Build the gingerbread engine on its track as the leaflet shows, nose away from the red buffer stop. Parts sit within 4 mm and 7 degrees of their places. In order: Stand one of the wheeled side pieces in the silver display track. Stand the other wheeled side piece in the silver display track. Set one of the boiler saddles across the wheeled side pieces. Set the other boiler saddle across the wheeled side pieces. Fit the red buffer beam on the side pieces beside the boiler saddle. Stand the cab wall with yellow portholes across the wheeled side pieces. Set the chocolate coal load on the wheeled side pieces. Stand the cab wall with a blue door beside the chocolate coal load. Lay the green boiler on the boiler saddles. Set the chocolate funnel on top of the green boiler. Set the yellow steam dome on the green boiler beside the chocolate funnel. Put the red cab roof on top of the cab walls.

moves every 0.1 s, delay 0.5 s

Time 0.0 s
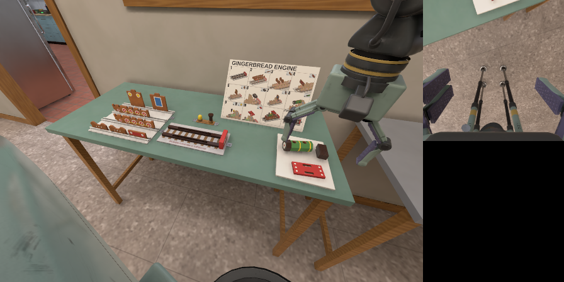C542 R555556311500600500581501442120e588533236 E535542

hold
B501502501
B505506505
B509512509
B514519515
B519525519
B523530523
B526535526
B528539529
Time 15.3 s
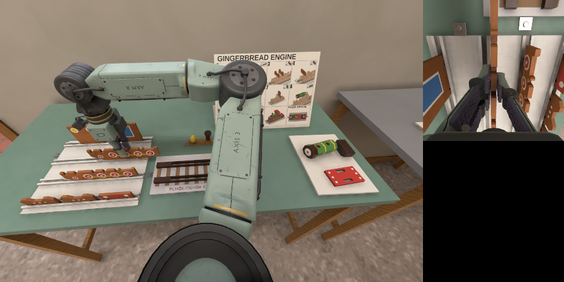C548 R425606339499600500507500400008e519547333 E495548

R554499498
R553500498
R548501498
R537503499
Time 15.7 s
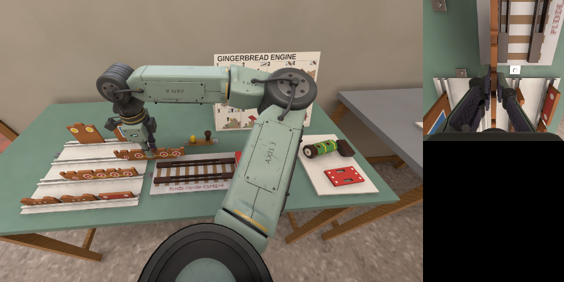C548 R451606338499600500507500400008e541548325 E495548

R525504499
R514504500
R508503500
hold
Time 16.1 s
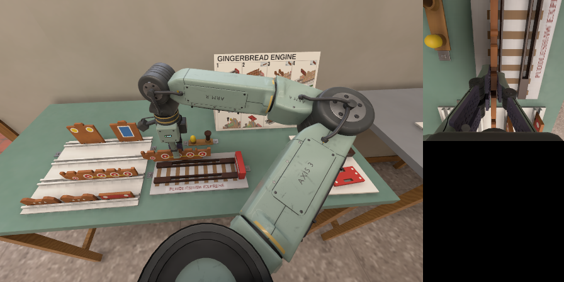C548 R473606337499600500508500400008e560551311 E495548

hold
R500500500
hold
hold
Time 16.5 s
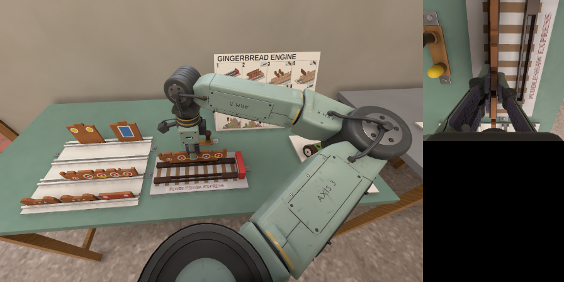C548 R485607337500600500508500400008e569554303 E495548

hold
R500504500
R500508500
R500509500
R500509500
R500507500
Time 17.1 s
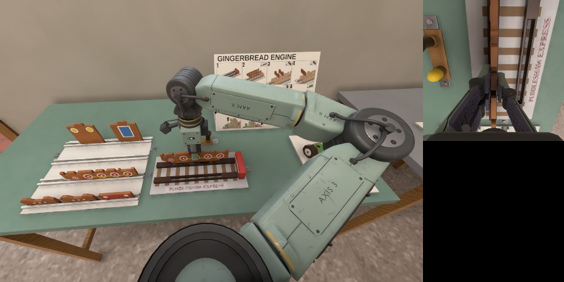C548 R486608337500600500508500400008e569554302 E495548

R500505501
hold
hold
hold
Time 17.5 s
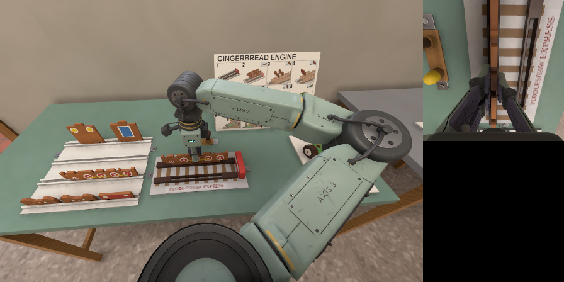C548 R486611337500600499508499400008e569555303 E495548

R500500500500500500540
R500499500500500500540
R500499500500500500540
R500497500500500500540
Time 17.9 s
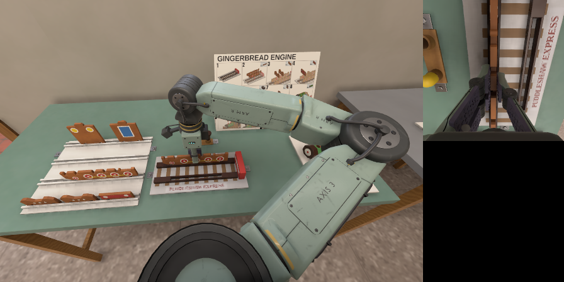C548 R486612337500600500508500400008e569556303 E495548

R500490500500500500534
R498482499
R487475497
R474474495
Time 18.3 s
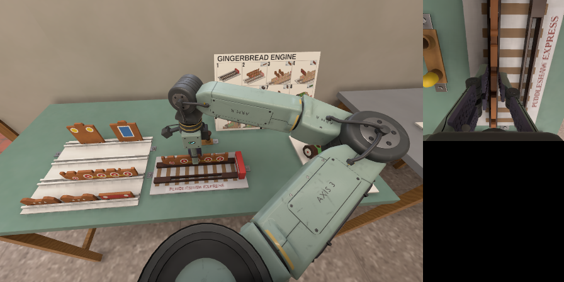C548 R486612337500600500508500400019e569556303 E495548

R460483493
R451493491
R448500490
R447500489
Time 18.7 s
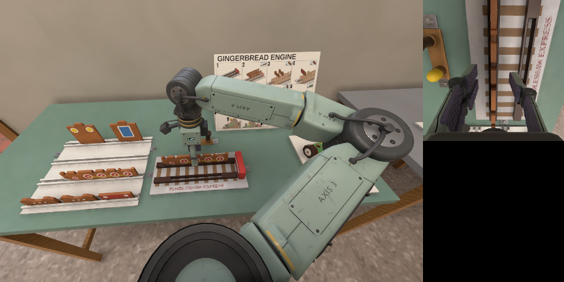C548 R485607337500600500507500400054e569554303 E495548

R447500489
R447500490e452495527
R446500490e449508530
R447500490e449511527
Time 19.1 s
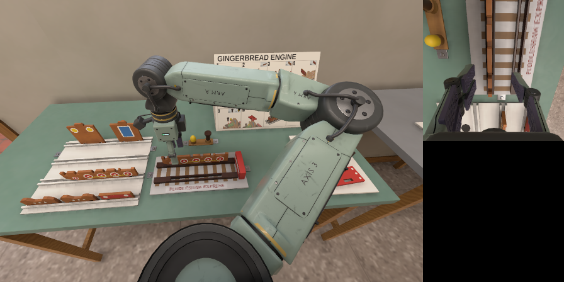C548 R471601334500600500508499400057e558547312 E495548

R446500489
R448500490
R451500490
R453500491
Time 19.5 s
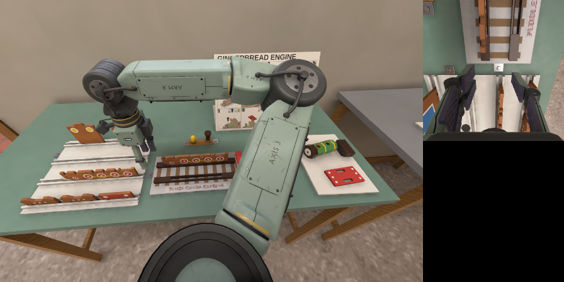C548 R449601330501600499508499400057e539543324 E495548

R464501494501500501500
R476502496
R486502497
R492502499
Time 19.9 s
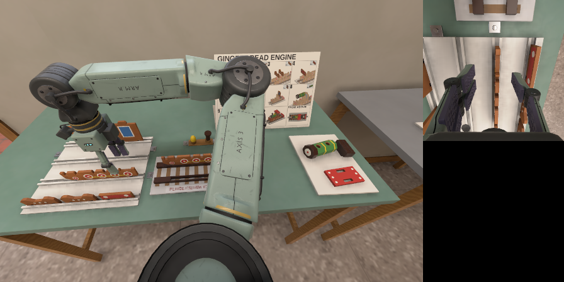C548 R425601325501600499508499400057e517544333 E495548

R497501500
hold
hold
hold
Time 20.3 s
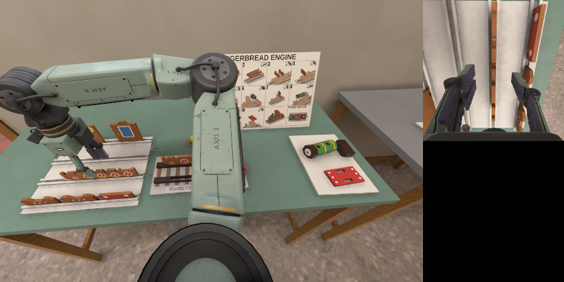C548 R411601322500600500508500400057e501543334 E495548

hold
R501500500
hold
hold
hold
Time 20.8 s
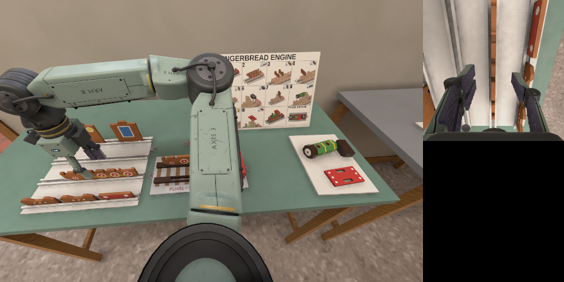C548 R410602322500600500508500400057e499544335 E495548

R499509500500501500467
R499517500
R499524499
R499523500
R500518500
R500510500
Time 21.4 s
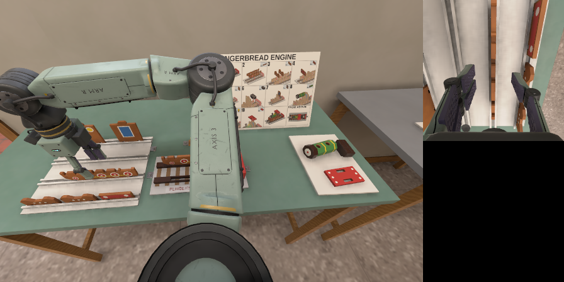C548 R410602322500600500508500400057e499544335 E495548

hold
R500501500
hold
hold
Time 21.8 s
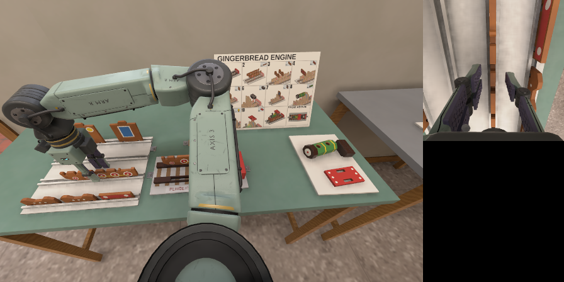C548 R410611322500600500507500400033e499547336 E495548

R500500500500499500485
R500500501
hold
hold
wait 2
